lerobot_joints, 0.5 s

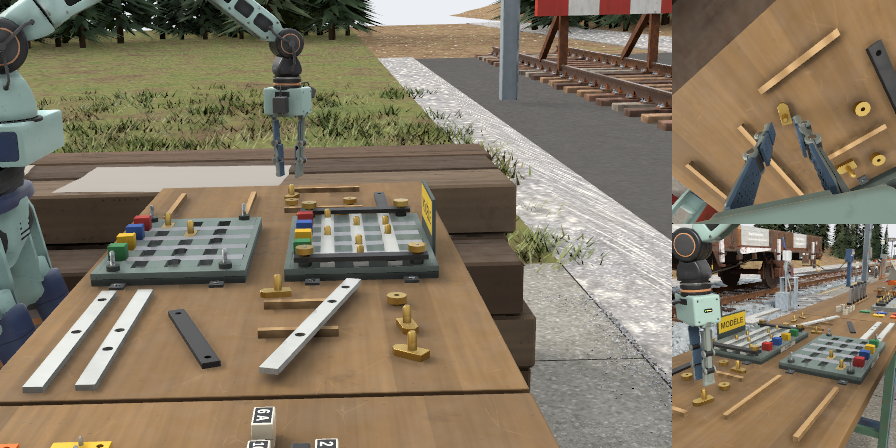R joints -29 56 -8 73 8 52 -50, 588 242 75, -1 -2 -100, 93 -36 0, 34. Torso joints 439. Base. Camera 676 -1828 439, 1 97 -24, 100 -1 -2
{"j1.pos": -28.7, "j2.pos": 56.3, "j3.pos": -8.4, "j4.pos": 72.7, "j5.pos": 7.9, "j6.pos": 52.4, "j7.pos": -49.8, "grip.pos": 25, "t1.pos": 439.2, "forward.pos": 0.0, "left.pos": 0.0, "turn_left.pos": 0.0}

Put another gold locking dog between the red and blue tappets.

{"j1.pos": -28.8, "j2.pos": 56.7, "j3.pos": -8.3, "j4.pos": 72.7, "j5.pos": 7.9, "j6.pos": 51.5, "j7.pos": -49.7, "grip.pos": 25, "t1.pos": 439.2, "forward.pos": -0.2, "left.pos": 0.1, "turn_left.pos": 0.0}
